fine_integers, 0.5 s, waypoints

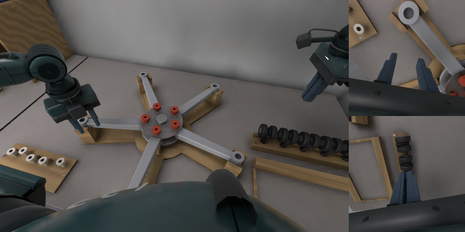R 516 -244 235, -2 1 -100, 100 9 -2, 3. L 328 346 142, 1 0 -100, 77 -63 1, 37. Base. Head 15 49. Camera 105 20 531, 63 17 -76, 26 -97 0
51564,-24433,23466,-20985,-23038,115,296,32823,34608,14165,28325,13427,49,3676,0,0,0,2606,8566

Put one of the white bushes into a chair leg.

51549,-24430,23515,-20993,-23047,117,648,24260,43279,12514,24844,19128,55,3676,0,10,1,2598,8566
